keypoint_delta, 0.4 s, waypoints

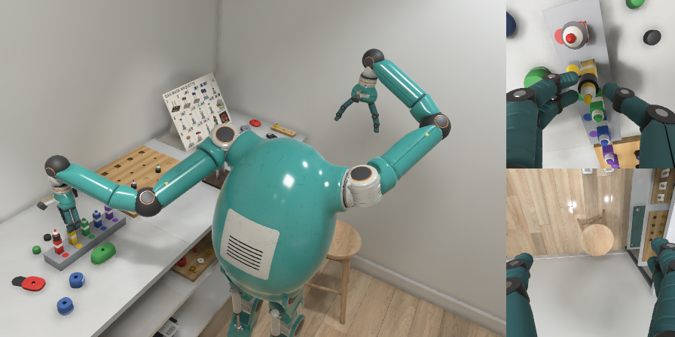R 444 663 1380, 0 100 0, -85 0 52, 126, tips 0 -75 146, 12 74 147, -12 74 147. L -531 997 1095, 1 100 1, -69 0 73, 27, tips 0 23 146, 12 -21 147, -12 -21 146. Base. Camera 1896, 5 55 84, 100 -9 0

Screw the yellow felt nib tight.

R500500500 L499500498481501462519499539t500499500i500500500m500501500 B500500500
